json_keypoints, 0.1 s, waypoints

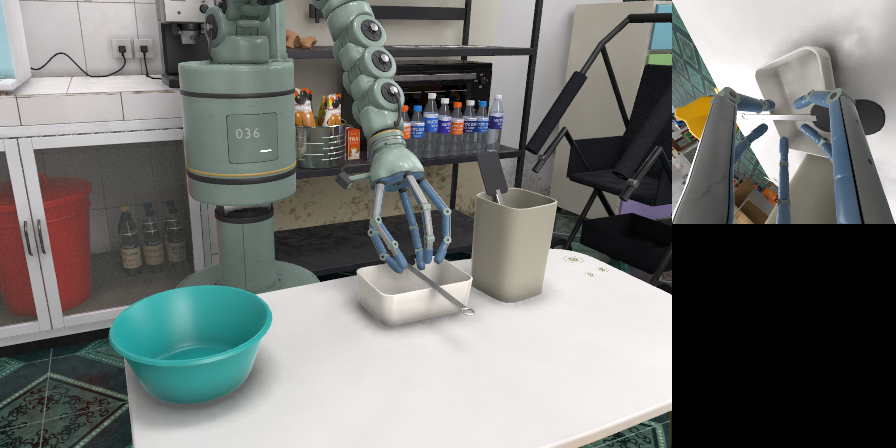R 732 114 615, 58 -1 -82, -23 96 -18, 53, tips 0 -32 191, 32 -10 191, 19 27 191, -19 27 191, -31 -10 191. Camera 1454 -336 972, -87 37 -33, 39 92 1
{"arm": {"points": [662.8, 115.3, 712.8, 740.4, 79.0, 621.2, 723.4, 148.8, 608.2], "thumb": [0.0, -31.9, 191.3], "index": [32.3, -10.5, 191.3], "middle": [19.5, 26.8, 191.2], "ring": [-19.4, 26.7, 191.2], "little": [-30.7, -10.0, 191.4]}}

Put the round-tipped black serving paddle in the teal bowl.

{"arm": {"points": [678.2, 116.2, 693.6, 754.6, 85.4, 601.3, 740.9, 143.3, 590.4], "thumb": [0.0, -24.9, 191.3], "index": [26.8, -9.0, 191.2], "middle": [15.4, 21.3, 191.2], "ring": [-15.5, 21.4, 191.2], "little": [-23.9, -8.4, 191.3]}}
